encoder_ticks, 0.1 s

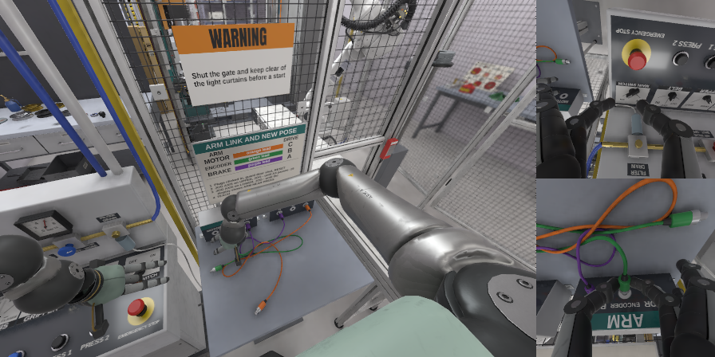R joints 74 20 -104 93 -62 -40 69, 560 -56 939, 42 -1 -91, 1 100 0, 12, tips 0 -17 145, 23 78 145, 0 12 146, -23 78 145. L joints 103 58 -116 134 -69 -24 73, 451 253 1080, 34 0 -94, 0 100 0, 30, tips 0 25 145, 23 -101 131, 0 -23 147, -23 -99 132. Torso joints 907. Base. Head -22 42. Camera 133 -30 1640, 69 -28 -67, -38 -93 0
2889,2275,864,3111,1339,1593,2833,12,0,-17,145,23,78,145,0,12,146,-23,78,145,3217,2705,734,3578,1261,1771,2880,30,0,25,145,23,-101,131,0,-23,147,-23,-99,132,907,0,0,2048,1796,2526

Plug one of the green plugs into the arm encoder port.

2880,2264,859,3052,1381,1611,2779,0,0,-1,138,23,78,145,0,-11,134,-23,78,145,3218,2706,734,3579,1261,1770,2880,30,0,25,145,23,-103,129,0,-22,146,-23,-103,128,907,0,0,2048,1797,2526
